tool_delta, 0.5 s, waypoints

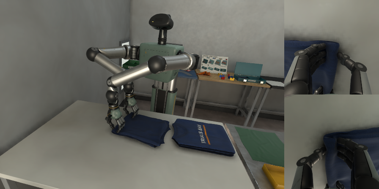R -46 623 1009, 11 99 -4, 92 -12 -38, 28, tips 0 -23 145, 23 23 147, 0 22 146, -23 22 146. L -132 623 830, 10 99 -5, -91 12 39, 29, tips 0 23 145, 23 -24 146, 0 -23 146, -23 -23 146. Base. Camera 645, 3 41 91, 100 -6 0

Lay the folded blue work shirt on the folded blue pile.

R500504501498500500475t500514496i500490498m500491498r500491499 L499496503502500500472t500481494i500509498m500510498r500510498 B500500500
